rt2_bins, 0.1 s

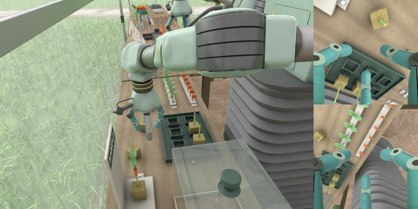R 351 -347 291, 0 0 -100, -100 -1 0, 54, tips 0 -35 146, 30 18 147, -30 18 147. L 537 75 116, -1 0 -100, 89 -45 -1, 53, tips 0 35 147, 30 -17 146, -30 -17 146. Base. Camera 520 596 539, -3 -84 -54, -99 8 -7

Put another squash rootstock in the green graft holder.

0 128 128 128 128 128 128 159 128 128 128 128 128 128 128 128 128 138 129 129 128 128 117 160 128 128 128 128 128 128 128 128 128 128 128 128
